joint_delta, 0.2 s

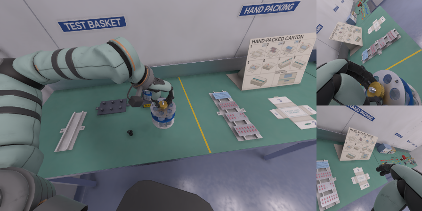R joints 161 75 -102 109 -126 136 -137, 410 -222 459, 1 0 -100, 77 -64 0, 81, tips 13 -31 89, 18 110 90, 3 110 91. L joints 91 69 -56 133 105 -80 64, 411 79 227, 1 0 -100, -66 75 0, 22, tips 13 -21 104, 20 -57 106, 5 -55 106. Torso joints 194. Base. Camera 172 22 509, 61 19 -77, 25 -97 -5

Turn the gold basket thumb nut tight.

R468491493495516464521500t500500500i500500500m500500500 L484491483481489517479485t504471488i498517495m500511495 T525 B500500500
